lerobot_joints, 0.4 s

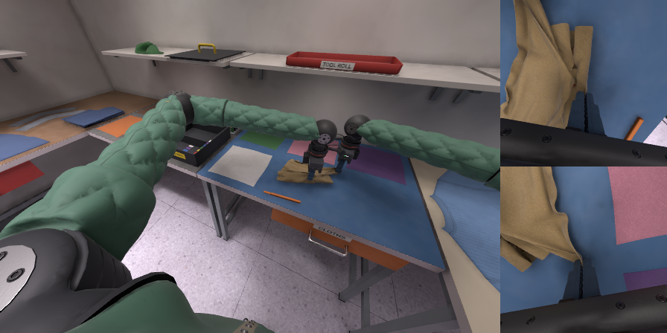R joints 87 34 -93 93 90 -86 -27, 822 -101 782, -7 0 -100, 100 -7 -7, 2. L joints 90 31 -97 109 87 -82 -3, 703 9 799, 1 -3 -100, -99 -15 0, 2. Torso joints 526. Base. Camera 142 34 1294, 69 31 -66, 41 -91 0
{"right_j1.pos": 86.7, "right_j2.pos": 33.5, "right_j3.pos": -93.5, "right_j4.pos": 92.7, "right_j5.pos": 89.8, "right_j6.pos": -86.4, "right_j7.pos": -26.7, "right_grip.pos": 2, "left_j1.pos": 90.1, "left_j2.pos": 31.4, "left_j3.pos": -96.8, "left_j4.pos": 109.3, "left_j5.pos": 87.1, "left_j6.pos": -81.7, "left_j7.pos": -3.3, "left_grip.pos": 2, "t1.pos": 526.2, "forward.pos": 0.0, "left.pos": 0.0, "turn_left.pos": 0.0}

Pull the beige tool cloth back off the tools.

{"right_j1.pos": 86.7, "right_j2.pos": 33.5, "right_j3.pos": -93.5, "right_j4.pos": 92.7, "right_j5.pos": 89.8, "right_j6.pos": -86.5, "right_j7.pos": -26.7, "right_grip.pos": 0, "left_j1.pos": 91.4, "left_j2.pos": 31.4, "left_j3.pos": -98.0, "left_j4.pos": 110.6, "left_j5.pos": 87.8, "left_j6.pos": -82.6, "left_j7.pos": -13.4, "left_grip.pos": 0, "t1.pos": 524.8, "forward.pos": 0.0, "left.pos": 0.0, "turn_left.pos": 0.0}
